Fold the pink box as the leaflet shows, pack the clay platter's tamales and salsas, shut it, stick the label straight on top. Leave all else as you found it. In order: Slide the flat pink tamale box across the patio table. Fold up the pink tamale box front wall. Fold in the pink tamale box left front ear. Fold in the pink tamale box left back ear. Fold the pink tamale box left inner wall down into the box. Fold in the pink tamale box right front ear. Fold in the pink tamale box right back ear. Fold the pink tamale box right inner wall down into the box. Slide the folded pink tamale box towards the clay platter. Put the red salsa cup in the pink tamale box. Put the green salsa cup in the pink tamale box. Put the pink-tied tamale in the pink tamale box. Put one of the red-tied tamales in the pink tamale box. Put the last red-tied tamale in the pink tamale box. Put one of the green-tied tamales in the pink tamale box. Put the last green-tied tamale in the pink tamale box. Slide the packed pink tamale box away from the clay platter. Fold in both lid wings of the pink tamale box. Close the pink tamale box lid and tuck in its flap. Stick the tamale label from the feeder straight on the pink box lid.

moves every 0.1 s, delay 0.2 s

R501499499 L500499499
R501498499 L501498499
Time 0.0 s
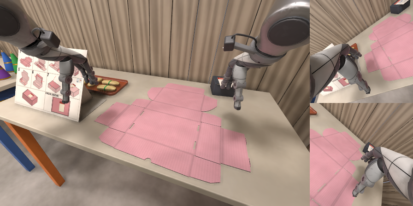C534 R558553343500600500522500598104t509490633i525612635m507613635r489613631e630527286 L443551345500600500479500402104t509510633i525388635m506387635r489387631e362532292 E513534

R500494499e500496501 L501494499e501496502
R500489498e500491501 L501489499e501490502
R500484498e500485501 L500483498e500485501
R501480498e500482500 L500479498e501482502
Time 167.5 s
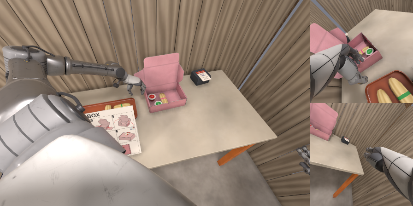C552 R629636272505594534515466593036t530605601i529652609m505662615r481657605e589630158 L461667399500600501403500476052t513483634i525415635m507415636r489414632e391566340 E539552

L446504481499502500500
L446505481
L445505481
L445505480499501501500
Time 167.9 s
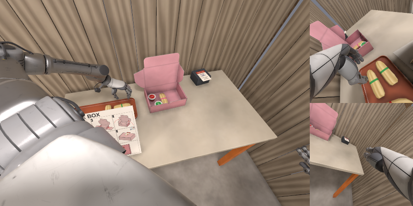C552 R629636272505594534515466593036t530605601i529652609m505662615r481657605e589630158 L439669391501600500402501478052t513483634i525415635m507415636r489414632e382560332 E539552

L446505480e485497479
L446505480500501501500e486501480
L446505480500501500500e487504480
L446506480
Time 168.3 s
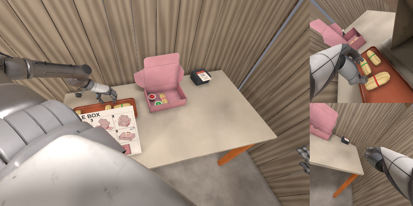C552 R629636272505594534515466593036t530605601i529652609m505662615r481657605e589631159 L420671384500600500402500479052t513483634i525415635m507415636r489414632e376560322 E539552

L446505480499501500500
L446506480499501501500
L447505480500502501500e491515478
L447505480e492519478
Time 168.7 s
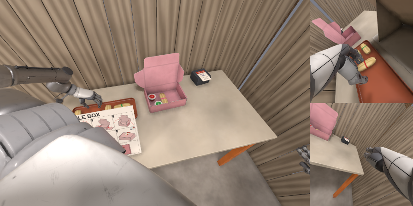C552 R629636272505594534515466593036t530605601i529652609m505662615r481657605e589630159 L394674375501600500402501480052t513483634i525415635m507415636r489414632e371563313 E539552

L446506479e495519483
L446506480499501501500e499519489
L459504484e501514495
L479502492e502506499
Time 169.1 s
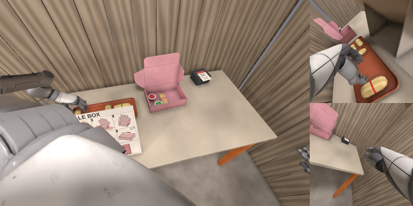C552 R629636272505594534515466593036t531605601i529652609m505662615r481657605e590630159 L375676368501600500402501482052t513483634i525415635m507415636r489414632e369570305 E539552

hold
hold
hold
hold
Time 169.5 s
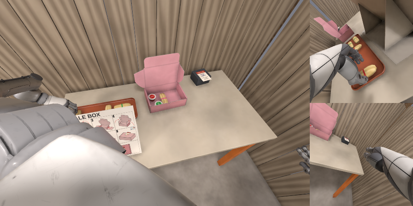C552 R629636272505594534515466593036t531605601i529652609m505662615r481657605e590630159 L367677365500600499402500483052t513483634i525415635m507415636r489414632e369572305 E539552

L506509512500495500500
L512519523500490500500
L511525522500490500500
L507525513501494500500
